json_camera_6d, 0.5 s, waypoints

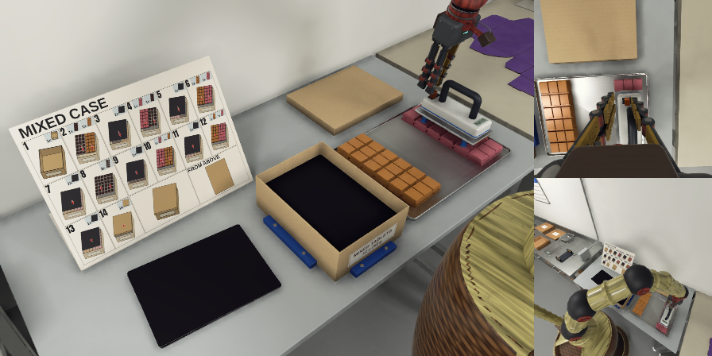R 414 -242 1176, -7 64 76, 80 -42 43, 32. Base. Camera 778, -1 -72 -69
{"arm": {"position": [0.414, -0.242, 1.176], "rotation": [-0.593, -0.640, 0.488, 0.802, -0.418, 0.427], "gripper": 0.032}, "base": [0.000, 0.000, 0.000]}

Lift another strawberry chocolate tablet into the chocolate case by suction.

{"arm": {"position": [0.462, -0.225, 1.136], "rotation": [-0.598, -0.562, 0.572, 0.802, -0.415, 0.430], "gripper": 0.032}, "base": [0.000, 0.000, 0.000]}
